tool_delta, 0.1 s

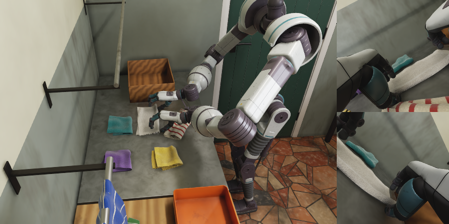R -90 1075 1490, -55 78 28, -83 -55 -10, 44, tips 21 26 153, 30 91 155, 6 91 155. L -69 1075 1281, -54 84 10, 84 54 -4, 45, tips 22 -25 153, 30 -91 154, 6 -90 154. Base. Camera 1913, 0 60 80, 100 1 0

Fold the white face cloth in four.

R500498498500500500501t500499500i500500499m500500500 L501501498t500500500i500500500m500499500 B500500500
